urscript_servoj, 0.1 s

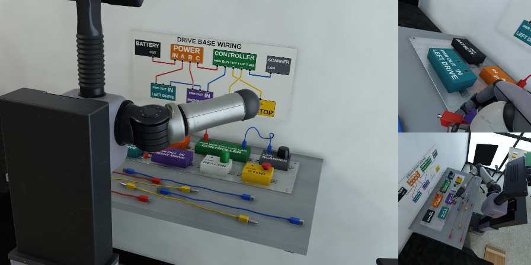R joints 103 47 54 121 55 22 -107, 428 10 63, -18 36 -91, 87 50 2, 3, tips 12 27 104, 14 48 106, 5 38 53, -8 36 47. Torso joints 770. Base. Camera -859 -579 735, 88 28 -38, 32 -95 5
servoj([1.7998, 0.8214, 0.9395, 2.1088, 0.9641, 0.3856, -1.8630])
rq_move(245)
set_thumb([0.012, 0.027, 0.104])
set_index([0.014, 0.048, 0.106])
set_middle([0.005, 0.038, 0.053])
set_ring([-0.008, 0.036, 0.047])
set_torso([0.770])
set_base([0.000, 0.000, 0.0000])

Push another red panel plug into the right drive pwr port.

servoj([1.8364, 0.6866, 1.0347, 2.1351, 0.8505, 0.7992, -1.6851])
rq_move(255)
set_thumb([0.015, 0.053, 0.094])
set_index([0.018, 0.023, 0.093])
set_ring([-0.008, 0.036, 0.046])
set_base([0.000, 0.000, -0.0002])
